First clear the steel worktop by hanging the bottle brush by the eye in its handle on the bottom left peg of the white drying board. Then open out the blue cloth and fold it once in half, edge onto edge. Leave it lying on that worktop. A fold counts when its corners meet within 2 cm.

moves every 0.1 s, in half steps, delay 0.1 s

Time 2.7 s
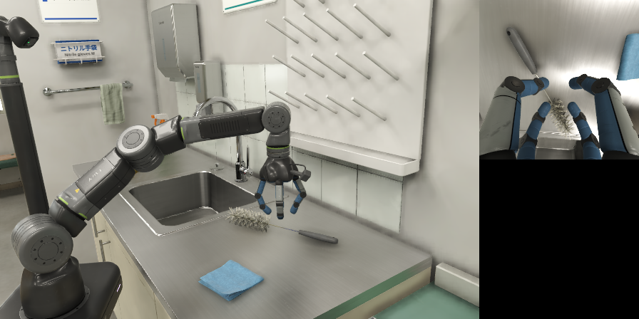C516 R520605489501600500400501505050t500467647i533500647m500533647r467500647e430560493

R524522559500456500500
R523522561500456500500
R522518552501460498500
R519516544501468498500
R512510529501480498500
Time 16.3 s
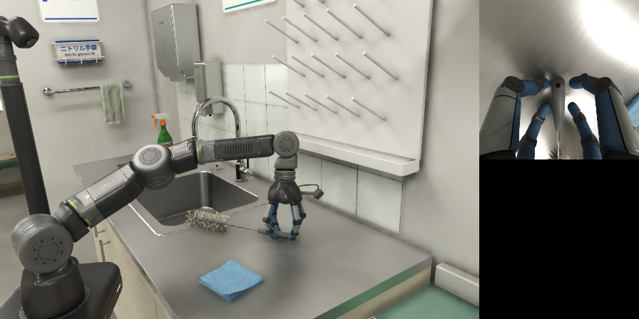C516 R522626493494598480412486455050t500467646i533500647m500533647r467500646e434573498

R499504502t500502500i497500500m500496500r502500500
R499508502499500502500t500505500i495500500m500494500r505500500
Ri495500500
Rt500504500i495500500m500494500r504500500
Rt500504500i495500500m500494499r504500500
Rt500504500i495500500m500494499r504500500
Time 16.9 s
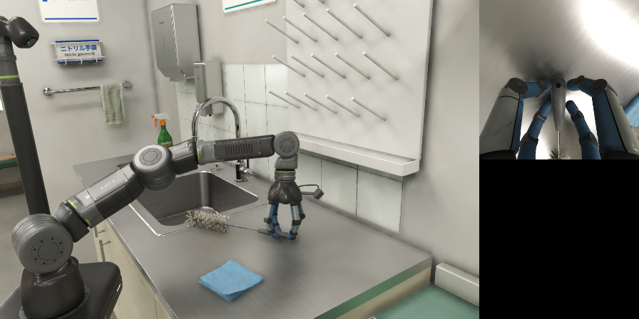C516 R522626493494598480412485455036t500474646i527500647m500526647r472500646e435574498

Rt500504501i495500500m500499500r499500501
Rt500499501i495500500
Rt500502499i495500498m500493498r505500499
Rt500507496i488500494m500485493r513500494
Rt500513494i482499491m499479490r520500491
Rt500513494i482499491r520501491
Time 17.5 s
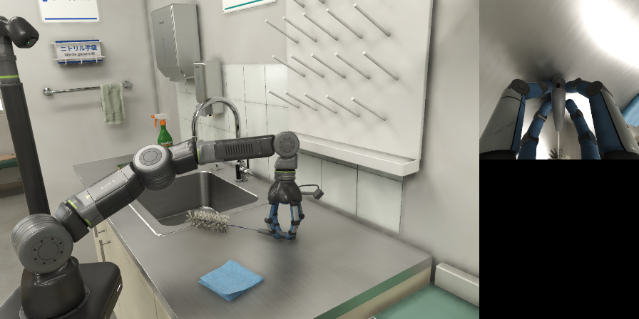C516 R522626493494598480412485454029t500477645i522501646m502521646r475499645e435574498

Ri483497491m496483492r517504492
R500500500t500513494i480496489m495480490r519505491
R500490500t500517491i475495485m494475486r524506487
R498476499i474495485r525506487
R493462497i475494485m494475486r525507487
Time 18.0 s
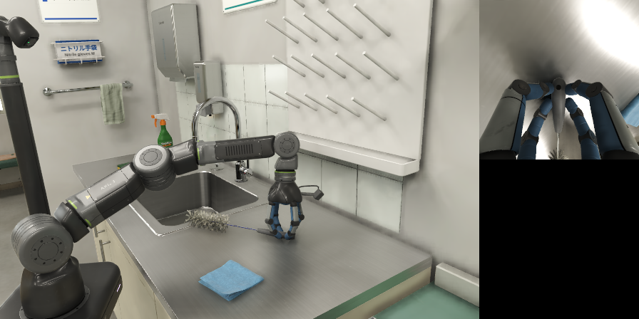C516 R522626493494598480412485455025t500479645i520503645m503520645r478497645e435574497

R484452496i475493485
R471440493
R461432491i475492485m492475485r525508486
R458436492
R466450493i475491485r525509486e469462507
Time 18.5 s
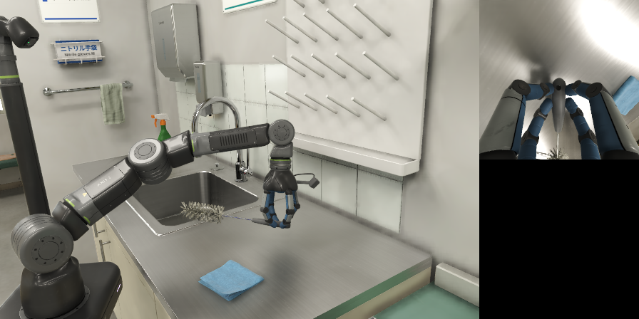C516 R516614492494598480412485455025t500479644i519503645m503520645r478497645e429567500

R480470496
Ri475490485m491475486r525510486
R498498499
hold
Ri475489485m490475486r525511486
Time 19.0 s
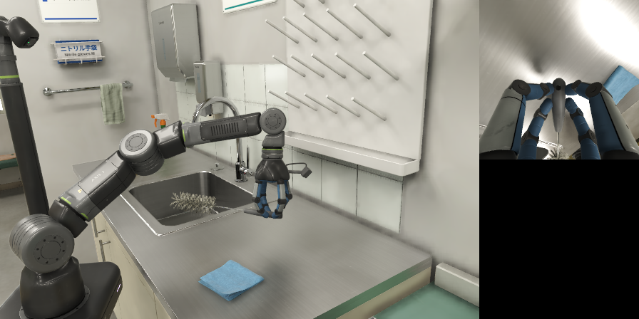C516 R513609491494598480412485455025t500479644i520502645m503520645r478497645e427563500

hold
Ri475488485m489475485r525512485
R499498502
R494486510503494499500
R487470523506486496500i475487485r526513485
R476446538511474494500
R468430552514466491500
R464418559517462490500i475486484m487475485r526514484
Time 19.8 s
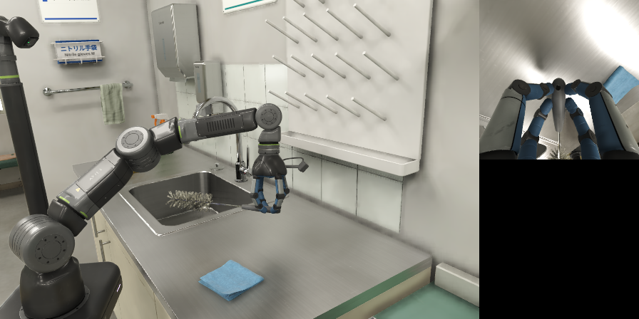C516 R511603495498599484417489446025t500479644i520501645m503520645r478497645e421558502

R462416562517460490500e436440498
R462416562517460490500e442444490
R461416564517460490500e446448485
R461416564517460490500
R461414564517460490500t501517491i475485484m486475485r526515484
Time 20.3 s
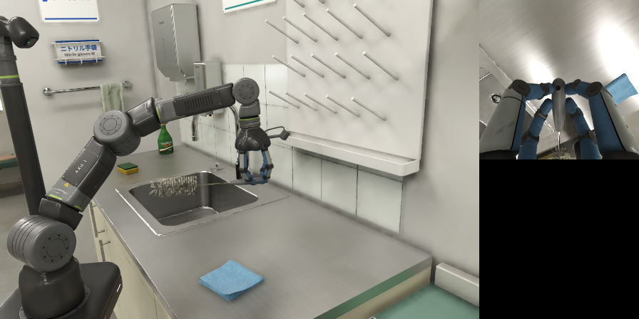C516 R503586509509600497436504423025t500479644i520501645m503520645r478498645e408546500

R461414564517460490500
R462414562518460488500
R465416561519460486500
R468414558519462484500t501517491i476485485m485475485r526516484e468468472
R474414550522466478500
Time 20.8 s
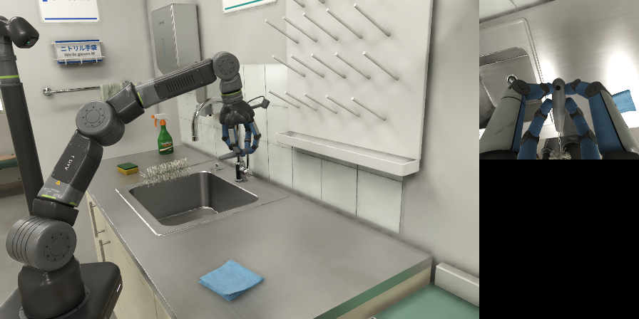C516 R495567523517597514463520409025t500479644i520500645m503520645r478498645e401539496

R480414544521472474500
R487420533522480468500
R495428524523488464500t501516492m484474484r526516484
R501434513524494462500
R508440507524498462500
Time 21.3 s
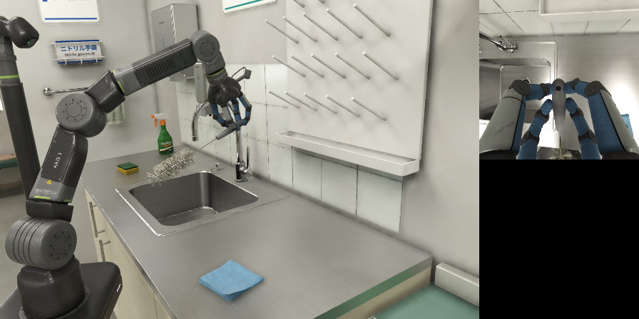C516 R492549532534588533485540410025t500479644i520498645m503520646r478499645e389532489

R509442506524500462500t501516492i476488485m483474483e434470454
R509442506524500462500e437476458
R509442506525500460500e439480465
R511444504525500460500e444486473
R511444504522500461500e447492481
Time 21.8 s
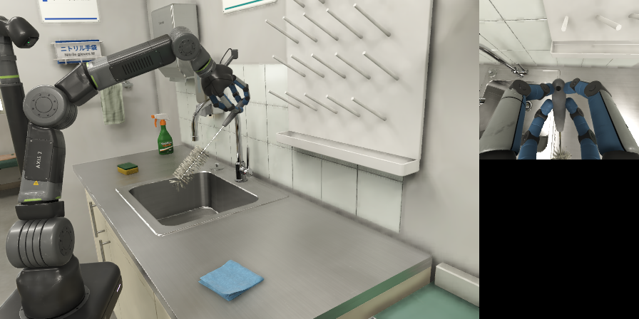C516 R495536534557567548500558418025t500480644i520498645m503521646r478499645e376527481

R510446506521500463500e453494483
R506452507519500469500
R505464504515502474500
R504478501
Rt501515492i476489485
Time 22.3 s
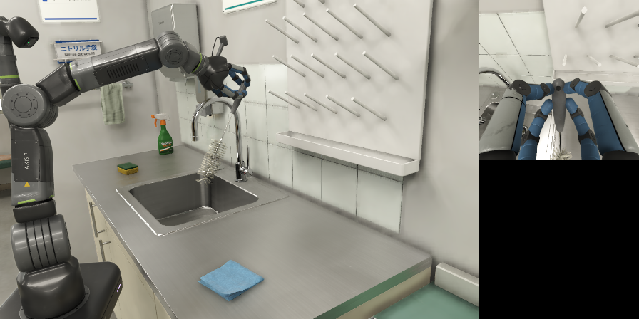C516 R497526535571544555515567427025t500480644i520498645m503521646r478499645e368526478

R501498498501500498500
R500500500
hold
hold
hold
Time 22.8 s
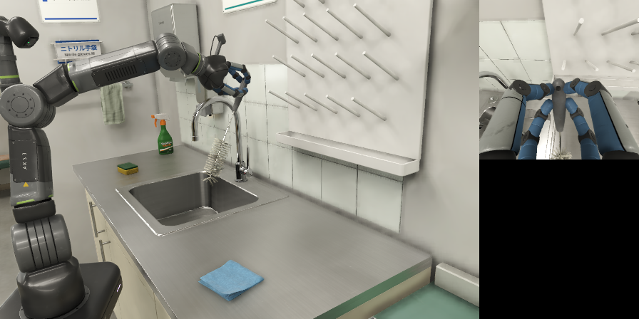C516 R497525535571542556516567428025t500480644i520498645m503521646r478499645e368526478

R512510507t501519490i471490481m483468478r532515478
R524520514500498500500t501525484i462492472m485460468r540513469
R539530520t501526483i461492470m485459466r541513467
R545532522t501526483m485458466e543502505
R546532525500498500500t501525484e539510526
R540530523t501525484e533512537
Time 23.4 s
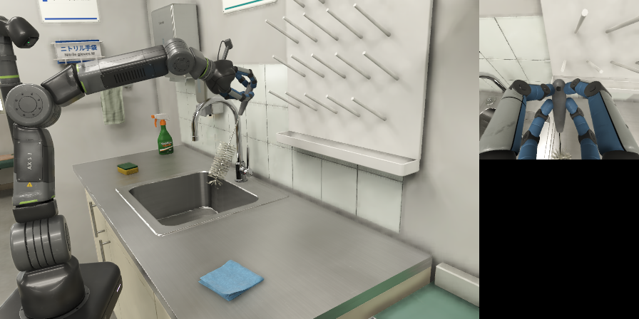C516 R504530539571543556517567428024t500481644i520499645m503520645r478499644e375526478

R528524516t501525484m484459466
Rt502525484
Rt502525484
Rt502525484i461492470
Rt502525484m483459466
